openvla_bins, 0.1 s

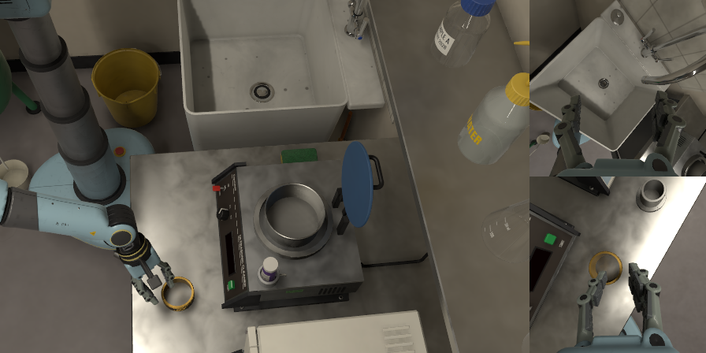R -235 255 1309, 24 69 69, -80 54 -26, 37. L -2 -648 1565, 35 38 86, 73 46 -50, 104. Camera 1378, 6 -45 -89

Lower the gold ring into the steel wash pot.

127 133 133 128 128 128 73 128 128 128 128 128 128 255
